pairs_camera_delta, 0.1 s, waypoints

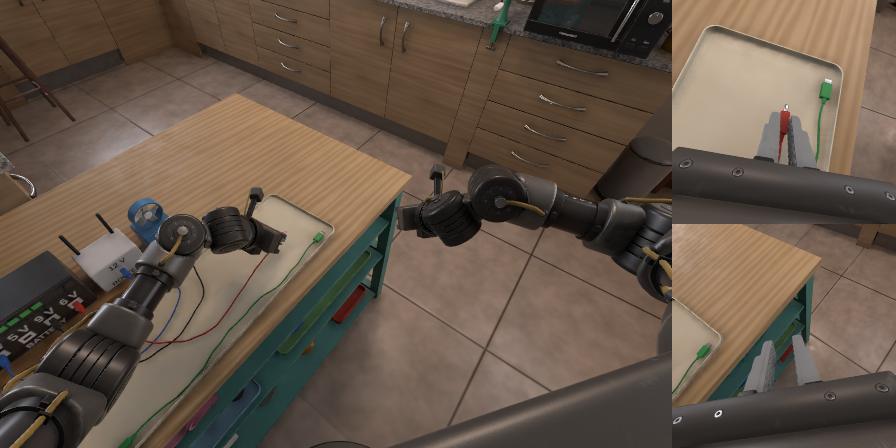R 169 -26 764, -13 -8 99, 98 -14 12, 22. L -143 30 824, 32 8 94, 86 40 -33, 11. Camera 711, 0 -64 -77

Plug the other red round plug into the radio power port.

R: position x=+0 y=+0 z=-1 rotation rx=+0.0 ry=+0.2 rz=+0.1 | L: position x=-34 y=+20 z=-27 rotation rx=+0.0 ry=-3.9 rz=-4.6 grip=-11
